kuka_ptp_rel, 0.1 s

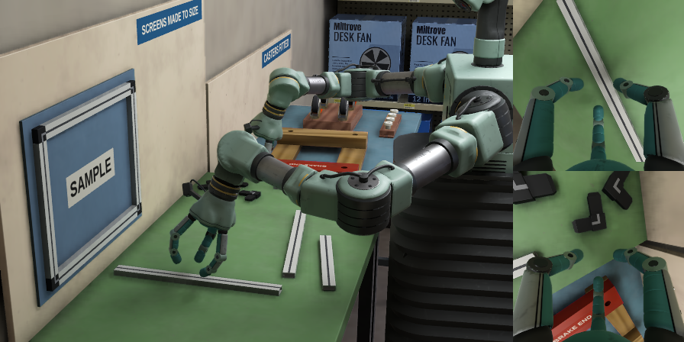R joints 73 44 -71 100 -152 105 -103, 593 -249 899, 37 -2 -93, 49 -84 22, 51, tips 0 -34 146, 29 17 146, -29 17 146. L joints 70 54 -65 92 -151 102 -93, 602 389 900, 36 11 -93, -8 -99 -15, 51, tips 0 34 147, 29 -17 147, -29 -17 147. Torso joints 331. Base. Camera 241 1811 1581, 15 -93 -32, -99 -16 0

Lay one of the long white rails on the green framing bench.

R: PTP_REL {A1 1.14, A2 -2.17, A3 -0.37, A4 -2.28, A5 0.32, A6 -0.14, A7 1.69}
R: GRIP(51.9)
L: PTP_REL {A1 -0.07, A2 -0.01, A3 0.02, A4 -0.04, A5 0.01, A6 -0.08, A7 0.01}
L: GRIP(51.8)
